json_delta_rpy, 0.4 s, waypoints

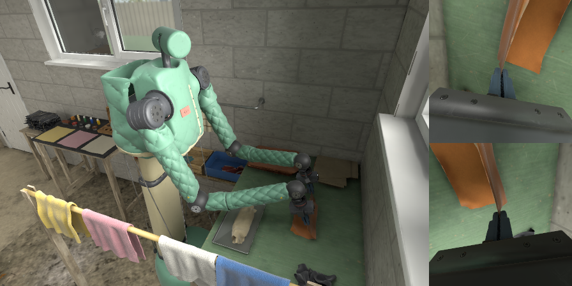R 794 -62 915, 36 0 -93, 93 1 36, 3. L 793 176 916, 36 0 -93, -93 -1 -36, 3. Base. Camera 780 -1052 1974, -36 77 -53, 92 39 -6

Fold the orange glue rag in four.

{"right": {"position": {"x": -23.9, "y": -0.4, "z": -15.7}, "rotation": {"roll": 0.0, "pitch": -5.1, "yaw": 0.1}, "grip": 0.03}, "left": {"position": {"x": -24.3, "y": 1.1, "z": -16.3}, "rotation": {"roll": -0.1, "pitch": -5.0, "yaw": 0.0}, "grip": 0.04}, "base": {"forward": 0.2, "left": 0.0, "turn_left": 0.0}}
